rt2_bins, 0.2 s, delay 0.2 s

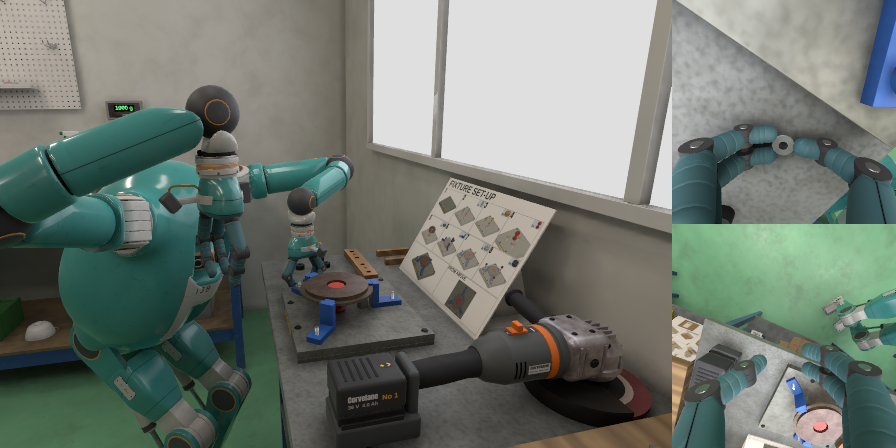R 405 -368 220, 0 0 -100, -82 57 0, 37, tips 0 -28 145, 12 27 146, -12 27 146. L 363 83 -1, 0 0 -100, -52 -85 0, 15, tips 0 17 129, 12 -14 130, -12 -14 130. Base. Camera 730 -902 455, -26 93 -26, 96 27 -1

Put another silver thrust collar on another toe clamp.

0 128 128 128 128 128 128 180 128 128 128 128 128 128 128 128 128 128 128 135 128 128 128 255 128 126 126 128 130 127 128 130 127 128 128 128
